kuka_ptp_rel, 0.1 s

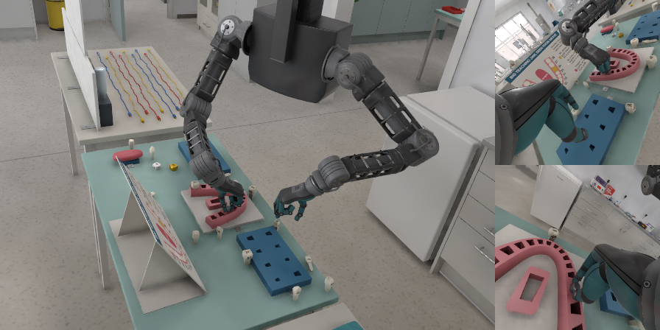R joints 32 8 -53 76 -113 91 90, 387 41 59, -1 0 -100, -74 67 1, 6, tips 7 27 124, 17 52 126, 6 44 70, -10 41 63. L joints -5 59 -9 118 77 -61 -36, 418 279 170, 1 -1 -100, -51 86 -1, 28, tips 15 -17 124, 15 -77 125, 6 -44 74, -10 -40 66. Torso joints 465. Base. Camera 1443 749 1082, -71 -44 -55, -58 81 9

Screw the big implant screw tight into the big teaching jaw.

R: PTP_REL {A1 -0.06, A2 0.05, A3 0.00, A4 0.09, A5 -0.01, A6 0.01, A7 0.03}
R: GRIP(12.9)
L: PTP_REL {A1 -0.07, A2 0.00, A3 0.01, A4 0.05, A5 -0.03, A6 0.03, A7 0.03}
L: GRIP(28.4)
